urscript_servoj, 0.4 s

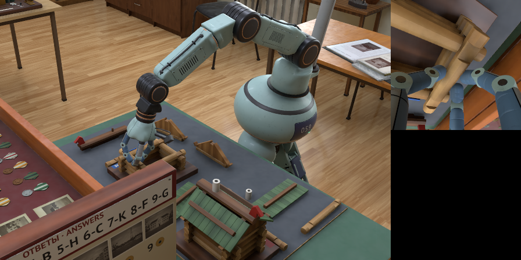R joints 95 58 64 5 45 -4, -109 -707 99, -10 -23 -97, -4 -97 24, 17, tips 0 -23 147, 11 9 144, -11 8 145. Torso joints 272. Base. Camera 888 -1419 965, -61 60 -53, 69 72 2
servoj([1.6636, 1.0088, 1.1189, 0.0827, 0.7831, -0.0774])
rq_move(224)
set_thumb([0.000, -0.023, 0.147])
set_index([0.011, 0.009, 0.144])
set_middle([-0.011, 0.008, 0.145])
set_torso([0.272])
set_base([0.000, 0.000, 0.0000])

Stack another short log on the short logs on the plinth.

servoj([1.6634, 1.0105, 1.1184, 0.0828, 0.7823, -0.0772])
rq_move(199)
set_thumb([0.000, -0.027, 0.147])
set_index([0.022, 0.013, 0.146])
set_middle([-0.022, 0.012, 0.147])
